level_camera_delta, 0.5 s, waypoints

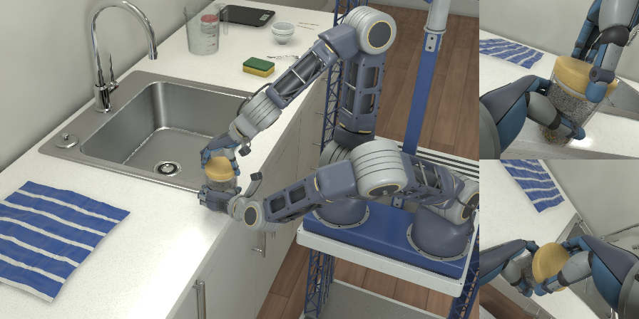R -47 890 1220, 0 100 0, -93 0 37, 78, tips 12 -7 104, 17 84 105, 3 83 105, -11 79 102. L -51 961 1220, -1 37 93, 100 0 1, 78, tips 13 12 102, 18 -79 107, 4 -78 106, -10 -78 103. Camera 1019, 0 58 82, 100 0 0

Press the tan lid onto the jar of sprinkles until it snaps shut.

R502519500500500499484t502550497i500473502m501482499r501493500 L501500501500500499487t500476504i500519502m499515499r500507501
